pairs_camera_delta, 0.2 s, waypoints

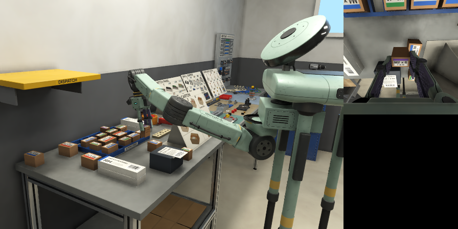R -131 57 1339, 15 98 15, 52 -20 83, 41. Base. Camera 553, 4 -96 -26

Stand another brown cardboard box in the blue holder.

position x=-12 y=-1 z=+0 rotation rx=-0.3 ry=+9.1 rz=+2.7 grip=-9 | base forward=+0 left=+0 turn_left=+0.0
